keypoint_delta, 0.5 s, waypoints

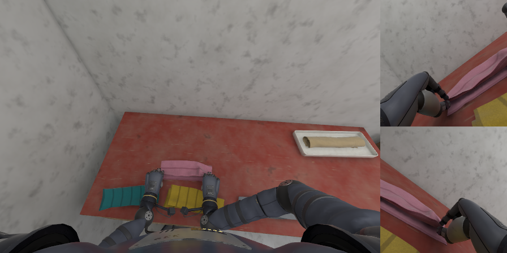R 81 767 245, 7 77 63, 8 -64 77, 0, tips 15 36 125, 17 50 125, 6 45 63, -10 43 56, -22 42 51. L -141 769 262, 7 76 64, -8 65 -76, 0, tips 14 -35 125, 17 -50 125, 7 -45 63, -10 -43 56, -22 -42 51. Base. Head 0 54. Camera 1596, 0 81 58, 100 0 0

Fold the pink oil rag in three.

R500497498499503496500498503t499495500i498512500m500499511r500498509l500498506 L500497499500504495500498502t500504500i498486501m500500508r500503506l501502505 B500500500 E499500
